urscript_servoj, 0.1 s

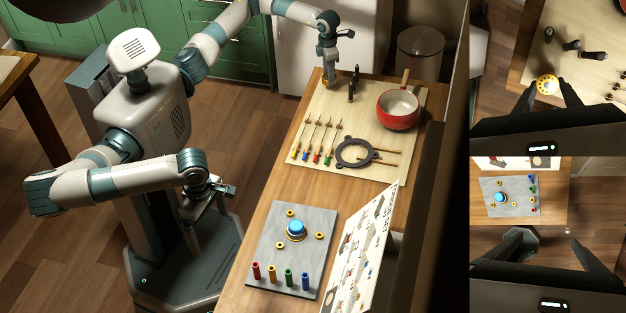R joints -25 133 42 105 130 -88 39, 501 -342 340, 0 0 -100, 0 -100 0, 128. L joints 110 93 -109 106 -91 91 51, 421 625 59, 0 0 -100, 62 -79 0, 57. Torso joints 622. Base. Camera 1125 -1001 1588, -41 54 -74, 87 48 -13
servoj([-0.4281, 2.3269, 0.7316, 1.8289, 2.2621, -1.5402, 0.6798]) # right
rq_move(0) # right
servoj([1.9196, 1.6198, -1.8983, 1.8489, -1.5837, 1.5895, 0.8947]) # left
rq_move(142) # left
set_torso([0.622])
set_base([0.000, 0.000, 0.0000])

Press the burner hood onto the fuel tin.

servoj([1.9106, 1.5397, -1.8627, 1.9653, -1.5427, 1.6066, 1.0870]) # left
rq_move(162) # left
set_base([0.000, 0.000, -0.0005])
